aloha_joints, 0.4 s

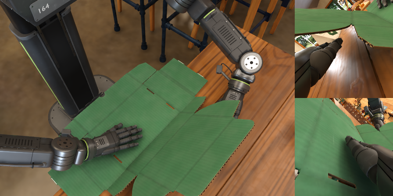R joints 34 55 -75 98 111 -21 -70, 417 -140 742, 11 27 -96, 34 89 29, 27, tips 46 87 62, 22 123 79, 5 132 82, -15 124 79, -34 103 72. L joints 56 18 -59 29 123 -62 -102, 624 116 791, 14 -35 -93, -17 91 -37, 25, tips 47 -87 63, 23 -120 82, 4 -129 86, -15 -121 81, -34 -105 70. Torso joints 729. Base. Camera 702 -281 1532, -36 37 -86, 74 67 -2
[0.970, 0.316, -1.038, 0.509, 2.148, -1.075, -1.774, 0.31, 0.047, -0.087, 0.063, 0.023, -0.120, 0.082, 0.004, -0.129, 0.086, -0.015, -0.121, 0.081, -0.034, -0.105, 0.070, 0.586, 0.968, -1.303, 1.706, 1.938, -0.362, -1.219, 0.34, 0.046, 0.087, 0.062, 0.022, 0.123, 0.079, 0.005, 0.132, 0.082, -0.015, 0.124, 0.079, -0.034, 0.103, 0.072, 0.729, 0.000, 0.000, 0.000]

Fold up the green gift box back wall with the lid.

[1.010, 0.447, -1.192, 0.789, 2.178, -1.194, -1.394, 0.31, 0.045, -0.088, 0.063, 0.023, -0.120, 0.082, 0.004, -0.129, 0.086, -0.015, -0.121, 0.081, -0.034, -0.105, 0.070, 0.621, 0.962, -1.350, 1.695, 1.885, -0.361, -1.153, 0.15, 0.046, 0.087, 0.062, 0.023, 0.121, 0.080, 0.002, 0.118, 0.096, -0.014, 0.120, 0.083, -0.034, 0.103, 0.072, 0.729, 0.000, 0.000, 0.000]
